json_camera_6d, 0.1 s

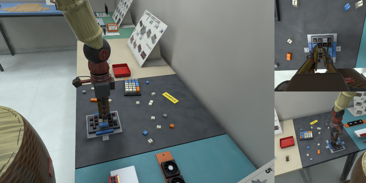R -136 89 672, -4 78 62, 27 61 -74, 14. Camera 552, 5 -78 -62
{"arm": {"position": [-0.136, 0.089, 0.672], "rotation": [0.962, -0.136, 0.239, 0.271, 0.610, -0.744], "gripper": 0.014}}

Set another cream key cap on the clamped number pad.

{"arm": {"position": [-0.136, 0.090, 0.672], "rotation": [0.962, -0.136, 0.239, 0.271, 0.611, -0.744], "gripper": 0.029}}
